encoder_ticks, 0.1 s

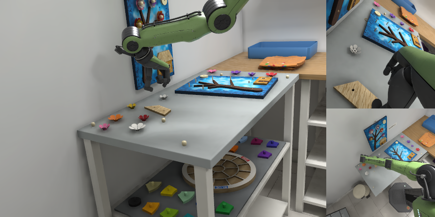R joints 26 29 56 -112 133, 406 -483 83, 0 1 -100, -89 -46 0, 34, tips 15 13 109, 15 81 111, 7 44 74, -10 40 66. Torso joints 840. Base. Camera 706 580 379, -27 -91 -32, -95 31 -10
2340,2378,2686,774,3559,34,15,13,109,15,81,111,7,44,74,-10,40,66,840,0,0,2048

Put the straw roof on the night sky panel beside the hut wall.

2339,2379,2696,766,3559,34,15,13,109,15,81,111,7,44,74,-10,40,65,813,0,0,2048
